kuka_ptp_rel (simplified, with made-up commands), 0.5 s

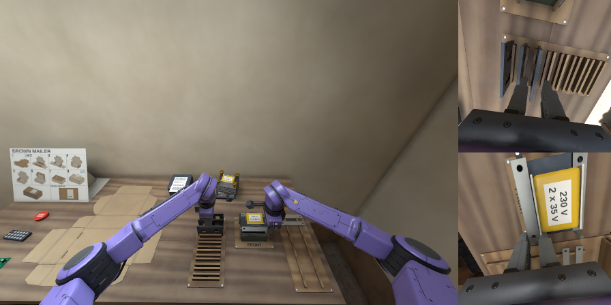R joints 53 54 117 108 32 114 -70, 475 -236 940, 0 0 -100, 99 -16 0, 19. L joints 66 12 110 76 21 121 -83, 534 6 957, 0 0 -100, -98 17 0, 26. Torso joints 829. Base. Camera 138 -15 1565, 82 -13 -56, -16 -99 0

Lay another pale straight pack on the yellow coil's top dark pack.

R: PTP_REL {A1 -0.45, A2 -0.10, A3 -0.17, A4 -0.32, A5 -0.04, A6 -0.76, A7 0.22}
R: GRIP(0.0)
L: PTP_REL {A1 -3.13, A2 -0.79, A3 0.58, A4 -1.80, A5 -1.69, A6 -2.70, A7 0.06}
